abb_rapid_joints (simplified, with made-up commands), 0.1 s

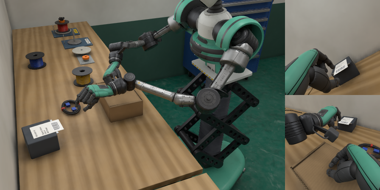R joints 51 32 -45 98 70 -57 31, 535 10 93, -24 59 -77, 92 39 1, 0, tips 15 37 125, 16 56 125, 6 43 74, -10 40 66, -21 39 59. L joints 52 24 -48 85 -24 -52 71, 730 131 121, 69 8 -72, -71 -11 -70, 15, tips 15 -26 124, 15 -68 125, 7 -44 75, -10 -40 66, -22 -39 59. Torso joints 220. Base. Camera 844 1129 768, -30 -80 -52, -93 36 0
T_ROB_R: MoveAbsJ [50.9,32.4,-44.9,97.7,69.8,-56.7,31.2], v10, fine, tool0;
T_ROB_R: g_MoveTo 0.0;
T_ROB_R: Set_thumb [15.2,37.0,124.7];
T_ROB_R: Set_index [16.2,56.3,125.4];
T_ROB_R: Set_middle [6.5,43.3,74.3];
T_ROB_R: Set_ring [-9.6,40.1,65.8];
T_ROB_R: Set_little [-21.2,38.9,59.2];
T_ROB_L: MoveAbsJ [52.4,23.7,-48.5,84.6,-23.9,-51.6,70.6], v10, fine, tool0;
T_ROB_L: g_MoveTo 15.5;
T_ROB_L: Set_thumb [15.0,-25.7,124.2];
T_ROB_L: Set_index [15.1,-68.4,125.3];
T_ROB_L: Set_middle [6.6,-43.9,74.6];
T_ROB_L: Set_ring [-9.8,-40.0,66.0];
T_ROB_L: Set_little [-21.6,-39.0,59.3];
Set_torso [220.3];
Set_base [0.0,0.0,0.0];

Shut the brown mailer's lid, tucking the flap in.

T_ROB_R: MoveAbsJ [50.9,32.2,-45.0,97.4,69.7,-56.4,30.9], v20, fine, tool0;
T_ROB_R: g_MoveTo 0.5;
T_ROB_R: Set_thumb [12.3,39.8,123.9];
T_ROB_R: Set_index [16.4,56.4,125.9];
T_ROB_R: Set_middle [6.5,43.2,74.4];
T_ROB_R: Set_ring [-9.6,40.2,66.0];
T_ROB_R: Set_little [-21.4,39.1,59.3];
T_ROB_L: MoveAbsJ [55.8,19.9,-47.9,74.1,-26.0,-47.2,72.0], v500, fine, tool0;
T_ROB_L: g_MoveTo 15.4;
T_ROB_L: Set_thumb [15.0,-25.9,124.5];
T_ROB_L: Set_index [15.3,-68.4,125.5];
T_ROB_L: Set_ring [-9.7,-40.1,66.6];
T_ROB_L: Set_little [-21.4,-39.1,59.3];
Set_base [0.0,0.1,0.0];
